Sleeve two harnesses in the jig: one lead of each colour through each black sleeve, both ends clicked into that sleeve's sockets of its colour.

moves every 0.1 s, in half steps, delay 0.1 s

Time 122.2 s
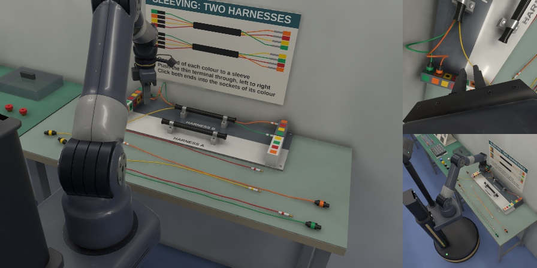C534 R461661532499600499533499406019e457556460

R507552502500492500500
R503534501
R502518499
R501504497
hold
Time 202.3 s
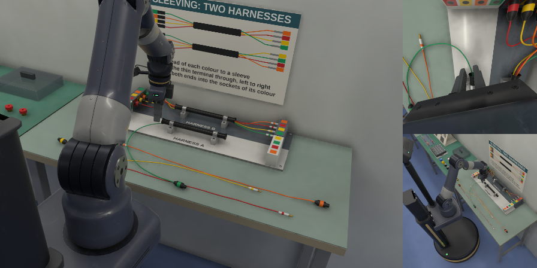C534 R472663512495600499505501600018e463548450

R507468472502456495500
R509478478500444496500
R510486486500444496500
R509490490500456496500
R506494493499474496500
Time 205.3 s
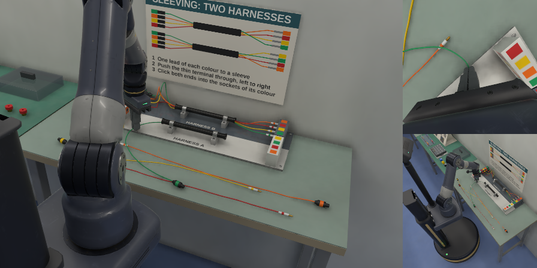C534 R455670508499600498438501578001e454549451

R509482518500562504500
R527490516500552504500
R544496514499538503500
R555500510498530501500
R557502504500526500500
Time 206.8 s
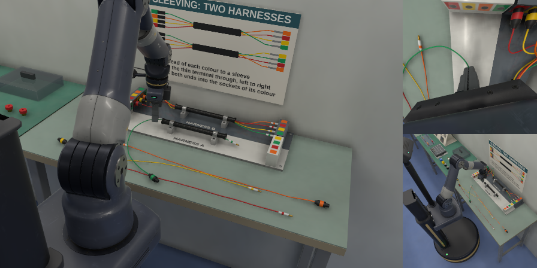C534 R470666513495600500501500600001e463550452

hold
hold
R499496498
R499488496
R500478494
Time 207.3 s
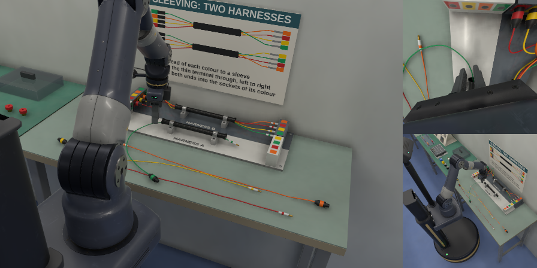C534 R470666513495600499501501600019e463550452

R503464486500494500500
R509454479500484500491
R523458476502466499500
R538468477504448499500
R550478479504436499500
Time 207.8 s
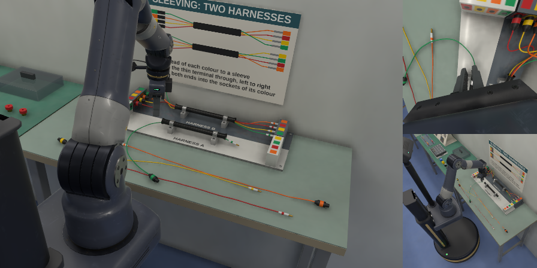C534 R472657510495600500488500599009e463545445

R556484479502430499500
R557490481501430497500
R556492484503430497500
R556496484504428499500
R557500481502428499500
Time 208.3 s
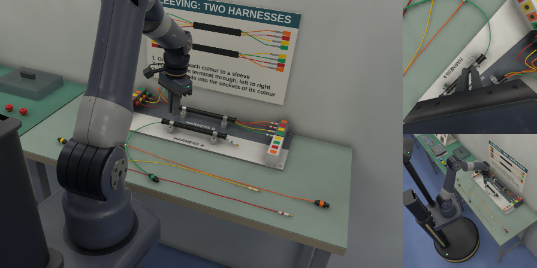C534 R487653505496600500431497572009e468543441

R557502481501428497500
R558502483503428497500
R556502484503428497500
R556502484501428497500
R555504482501428497500
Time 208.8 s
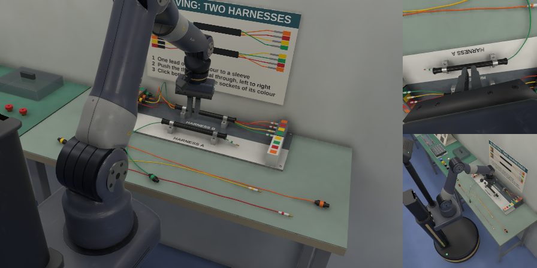C534 R502654501497600500401497512009e474544440

R555504482501428497500
R555504482501430497500
R558504483501428497500
R555506482501428497500
R553508482499430498500
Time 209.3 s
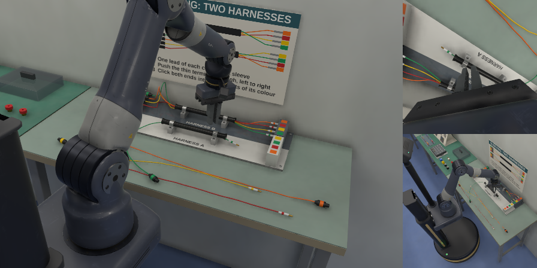C534 R518655496498600500416498447009e481546439

R551508483499432498500
R550508486501436497500
R536506489501452497500
R522502492499470498500
R511500496500486500500
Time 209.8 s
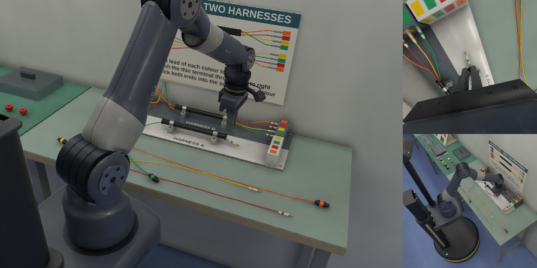C534 R531657492499600500460499408009e488549439

R503500497500496500500
hold
hold
hold
hold
R497498499
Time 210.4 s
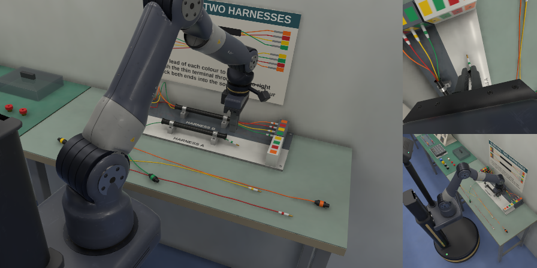C534 R532658492499600499466499406009e489549439

hold
hold
hold
R500506500505502509500
R500516500510502520500
R502530499510502528500
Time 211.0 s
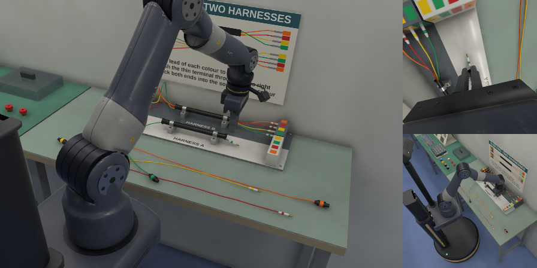C534 R532658492497600501465500406009e490550439

R503540501511504530500
R503544501508502521500
R502540499503500509500
R499528498
R497518499
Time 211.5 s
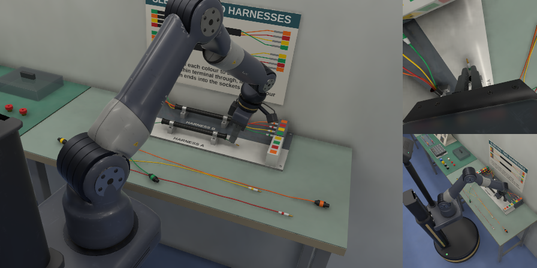C534 R533668492477597508464499407009e499557442

hold
R499500498
R499498498500500500491
hold
hold
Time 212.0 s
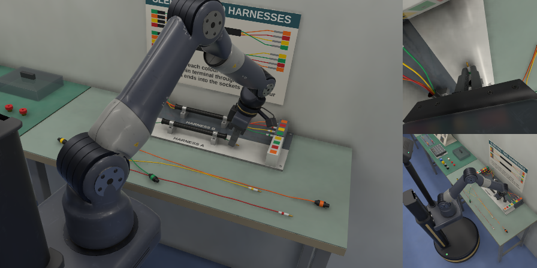C534 R533671492476597508464499407007e500559443

hold
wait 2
R505494496
R511486494
R518472491
R522460492
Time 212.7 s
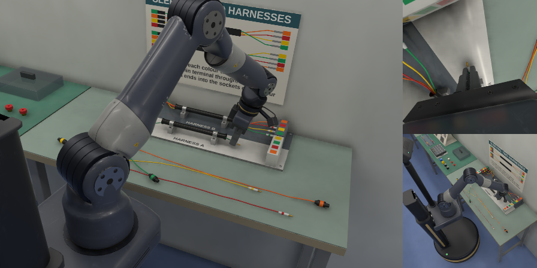C534 R534670492476597508464499407005e500558442

R531458491498500494500
R539464490495498487500
R552482491491498476500
R563502492488498468500
R555522492490498474500
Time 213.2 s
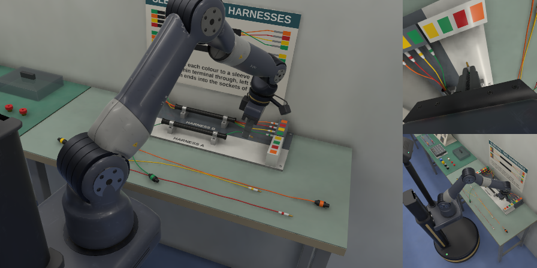C534 R544661490486599504464499407005e500556439

R540530492494498483500
R525524493497498491500
R511514496
R503508497
hold
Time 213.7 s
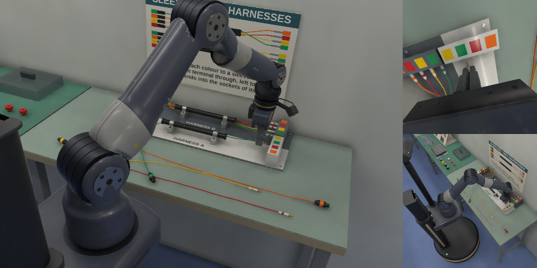C534 R553667488500600499466499406005e502560442

hold
hold
hold
hold
hold
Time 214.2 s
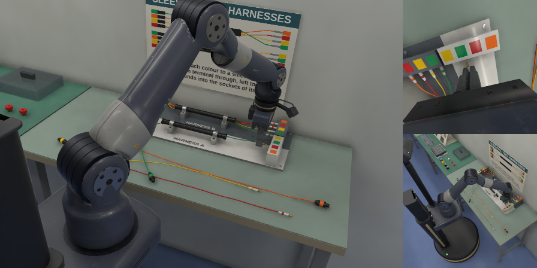C534 R554668488500600499466499406005e502560442

hold
hold
R502498499
R506498498
R507498495502502499500
R507498495
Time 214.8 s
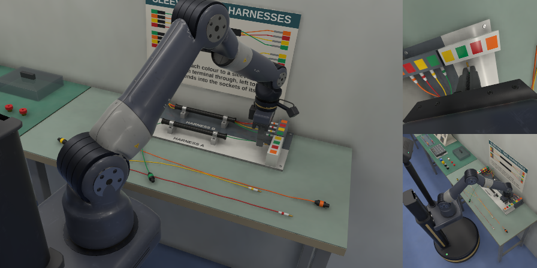C534 R554667488500600499466499406005e503560442

R509498495
R511498494
R509500495
R509500495
R511498494
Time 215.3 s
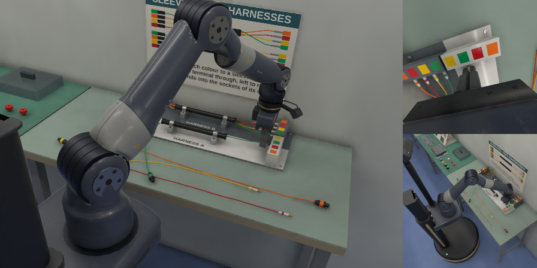C534 R557667487500600500465500406005e504560441

R512498493
R514498493
R516498492
R518498491
R516498492
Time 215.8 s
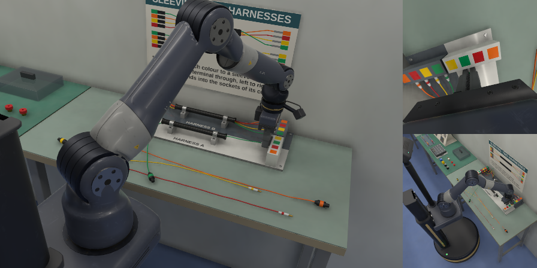C534 R558667487500600500465500406005e505561441

R518498491
R501500497500500500500
R501498497499500498500
hold
hold
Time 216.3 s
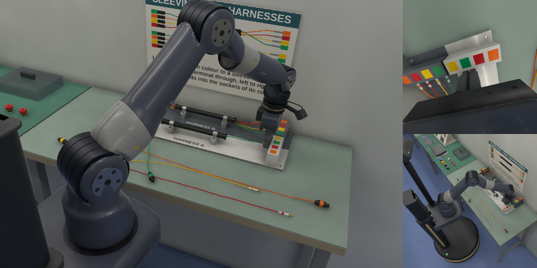C534 R559667487499600500465499406005e506562441

hold
hold
R501498497
R497498499500500500510
R497498499500500500507
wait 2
R497498499
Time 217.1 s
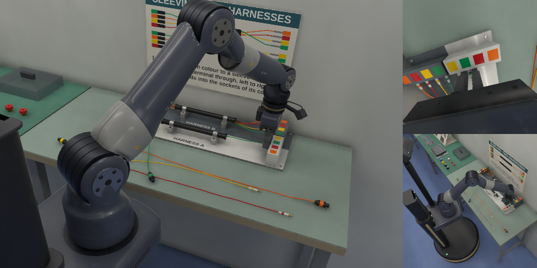C534 R559667486499600500465499406012e505561441

R497490499
R497478497500502500500
R484464491500506500500
R464454484500510500513
R440450475500516500500
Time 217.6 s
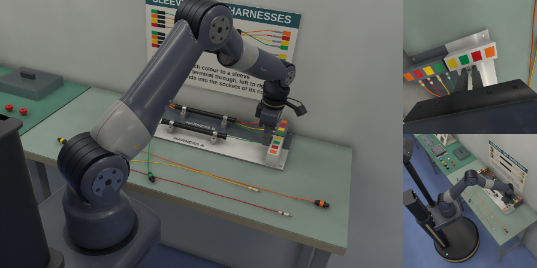C534 R557663486499600500463499407012e503559440

R419456466500522500500
R401472458500528500500
R389486454501532502500
R384496451501534502500
R384504451500534500500
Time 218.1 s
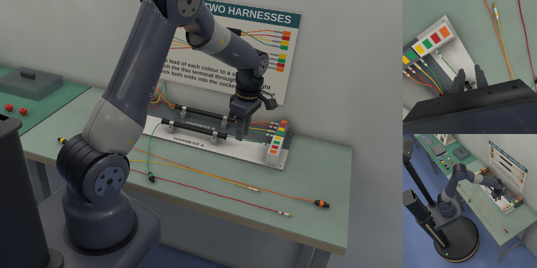C534 R534654477499600500444500417025e487543429

R384508451498534501500
R381510450499534503500
R386510453501534502500
R389512454501534502500
R394514456501532502500
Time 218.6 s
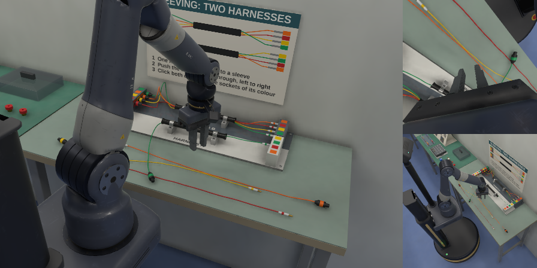C534 R502656463500600500420500440025e469534418

R400514460501528502500
R412516464499524503500
R430516473499520503500
R453512481500514500500
R472506487500508500500
